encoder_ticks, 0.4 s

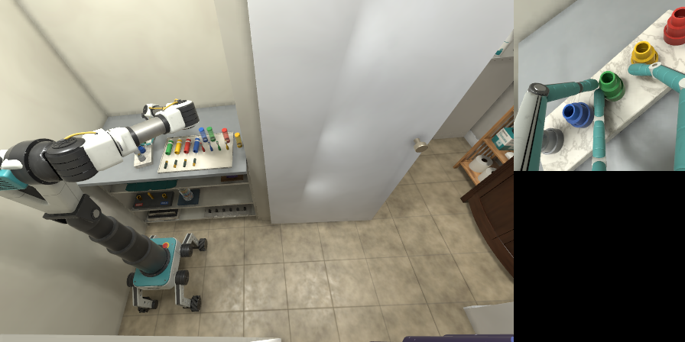R joints 72 43 -100 94 125 -35 81, 551 -9 61, 1 78 -62, 49 -55 -68, 33, tips 0 -8 200, 45 26 199, -8 4 200. Torso joints 477. Base. Camera -407 -776 998, 59 7 -81, -2 -100 -9
2868,2540,912,3115,3476,1653,2968,33,0,-8,200,45,26,199,-8,4,200,477,0,0,2048

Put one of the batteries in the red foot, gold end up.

2900,2582,906,3169,3467,1644,2996,33,0,-8,200,45,26,199,-7,4,200,477,0,0,2048
